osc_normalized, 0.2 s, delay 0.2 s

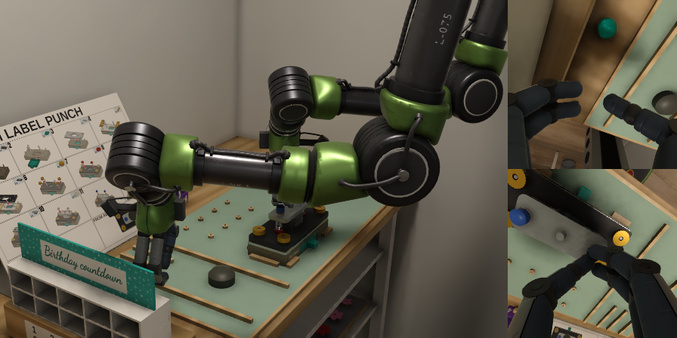R 414 33 128, 0 1 -100, -57 82 0, 0, tips 0 -6 146, 12 5 147, -12 5 147. L 449 360 108, 0 0 -100, 34 -94 0, 20, tips 0 19 129, 12 -18 131, -12 -18 131. Base. Camera -110 1019 630, 48 -80 -37, -85 -52 2

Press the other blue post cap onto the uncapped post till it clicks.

[0.005, -0.007, -0.062, 0.000, 0.000, 0.000, 1.00, 0.000, 0.046, -0.037, 0.000, -0.042, -0.026, 0.000, -0.044, -0.026, 0.000, 0.000, 0.000, 0.000, 0.000, 0.000, 0.68, 0.000, 0.000, 0.000, 0.000, 0.000, 0.000, 0.000, 0.000, 0.000, 0.000, 0.000, 0.000]
